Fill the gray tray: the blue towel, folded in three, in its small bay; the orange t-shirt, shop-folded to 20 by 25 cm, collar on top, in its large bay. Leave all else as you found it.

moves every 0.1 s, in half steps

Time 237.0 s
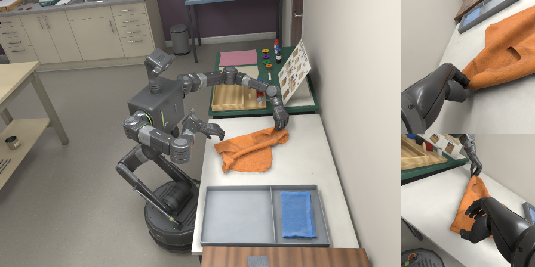C538 R483801636506597525599491513040t515519624i521574625m504574626r488575622l473577609e447742543 L577816658495599488471510595000t515461625i522449626m505451626r487453621l473451610e513760733

R505464476490472496500
R509464466490468496500
R512464456490468496500e456436469
R515462448491470495500e450434469
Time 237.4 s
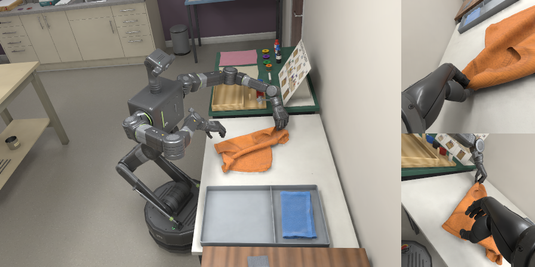C538 R485795630504598519594490534040t515519624i521574625m504574626r488575622l473577609e440731538 L577816658495599488471510595000t515461625i522449626m505451626r487453621l473451610e513760733

R516462441490470496500e447434473
R518464431489468494500e442432477 Le498502501
R522464423489468494500
R524462418489470494500
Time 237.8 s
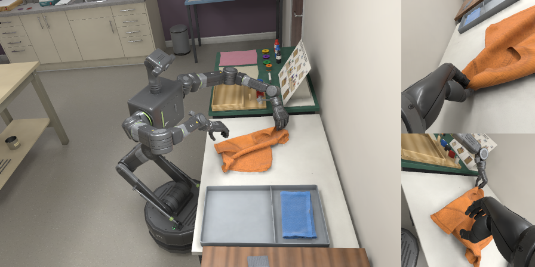C538 R489788617504599512584490553040t515519624i521574625m504574626r488575622l473577609e429717533 L577816658495599488471510595000t515461625i522449626m505451626r487453621l473451610e513760733

R528460414489470494500e450488474
R529462409489470494500e454538459
R521472426492474497500e471548467
R508486457
